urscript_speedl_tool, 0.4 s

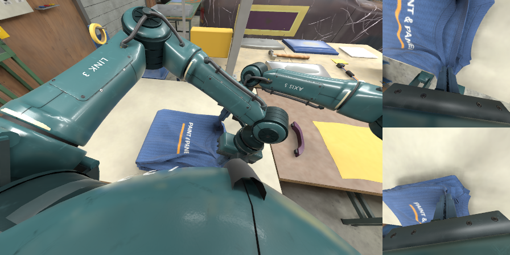R 132 404 370, -27 96 4, 95 28 -16, 2. L 103 405 175, -29 96 4, 94 29 -16, 2. Base. Head 18 52. Camera 1340, 0 79 62, 100 0 0

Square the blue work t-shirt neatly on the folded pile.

speedl(in_tool([0.000, -0.001, 0.000, 0.00, 0.00, 0.00]), a=5) # right
rq_move(255) # right
speedl(in_tool([-0.002, 0.006, 0.011, -0.05, 0.01, 0.00]), a=5) # left
rq_move(255) # left
set_base([0.000, 0.000, 0.000])
set_head([0.00, 0.00])
